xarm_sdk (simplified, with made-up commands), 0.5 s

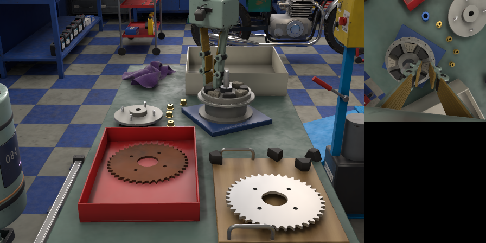R 672 247 113, 0 0 -100, -77 64 0, 23. Camera 635 -1069 561, -4 91 -41, 100 4 -1
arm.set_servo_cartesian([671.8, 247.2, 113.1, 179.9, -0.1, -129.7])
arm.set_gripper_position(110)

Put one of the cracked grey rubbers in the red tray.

arm.set_servo_cartesian([672.0, 247.1, 148.6, 180.0, 0.0, -129.7])
arm.set_gripper_position(70)
